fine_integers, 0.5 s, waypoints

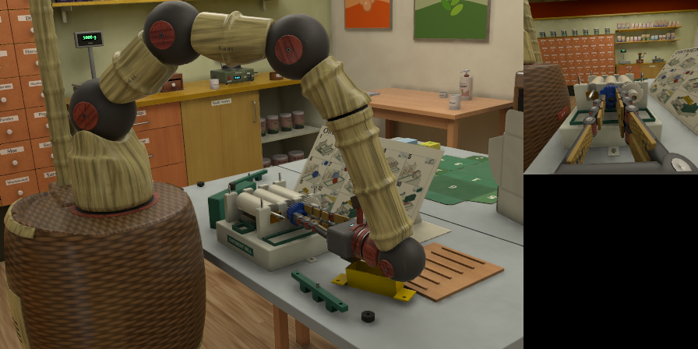R 404 -148 812, -9 100 1, 100 9 -1, 20. Base. Camera -219 -1152 1254, 44 85 -28, 88 -47 -6
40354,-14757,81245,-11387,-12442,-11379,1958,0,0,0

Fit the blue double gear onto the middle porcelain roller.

40283,-14088,81181,-11406,-12509,-11408,3275,7,2,1
